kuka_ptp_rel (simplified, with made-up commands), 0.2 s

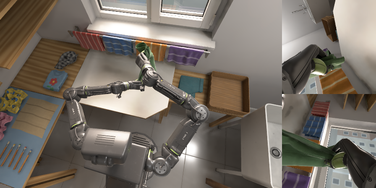R joints 108 27 -76 97 56 -63 -8, 591 -20 1183, 82 -21 -54, 33 94 14, 1, tips 14 36 126, 19 51 126, 5 52 126, -12 46 120, -28 53 109. L joints 85 42 -89 113 44 -31 -35, 557 25 959, 91 -13 -40, 19 97 13, 0, tips 15 -37 125, 21 -53 126, 4 -50 127, -12 -47 122, -28 -49 109. Torso joints 331. Base. Camera 80 -161 1887, 36 16 -92, 24 -97 -7

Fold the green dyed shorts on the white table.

R: PTP_REL {A1 0.47, A2 -0.39, A3 -0.72, A4 -1.72, A5 0.05, A6 -0.57, A7 4.89}
R: GRIP(0.0)
L: PTP_REL {A1 7.35, A2 1.79, A3 -6.31, A4 -0.65, A5 13.65, A6 3.41, A7 -10.84}
SET_torso({t1 -0.9})
